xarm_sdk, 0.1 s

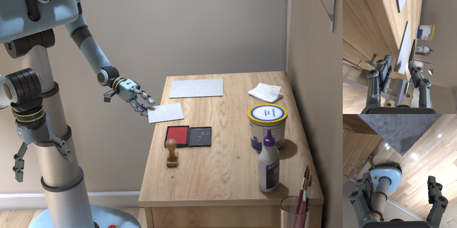R 513 -241 146, -2 0 -100, 0 -100 0, 104. L 237 289 7, 94 13 -31, 31 4 95, 38. Camera 1514 -591 807, -70 53 -47, 64 76 -9
right.set_servo_cartesian([513.1, -241.2, 146.2, 179.8, 1.0, 0.0])
right.set_gripper_position(850)
left.set_servo_cartesian([237.2, 289.2, 6.7, 108.2, 0.2, 97.7])
left.set_gripper_position(312)

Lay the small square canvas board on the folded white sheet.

right.set_servo_cartesian([513.0, -241.3, 146.1, 179.8, 1.1, 0.0])
left.set_servo_cartesian([237.8, 289.0, 7.2, 108.3, 0.1, 97.7])
